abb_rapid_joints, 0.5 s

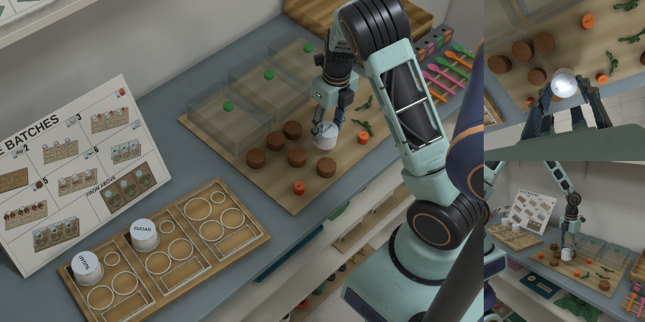R joints -6 34 -35 115 30 39 -42, 433 -167 97, 0 -1 -100, -9 -100 1, 57. Torso joints 421. Base. Camera -168 673 1251, 46 -42 -79, -67 -74 0
MoveAbsJ [-6.2,34.1,-34.7,115.5,29.8,39.2,-42.3], vmax, fine, tool0;
g_MoveTo 56.5;
Set_torso [421.4];
Set_base [0.0,0.0,0.0];

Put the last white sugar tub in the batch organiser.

MoveAbsJ [-24.5,28.6,-38.9,115.3,24.8,44.7,-23.9], vmax, fine, tool0;
g_MoveTo 51.1;
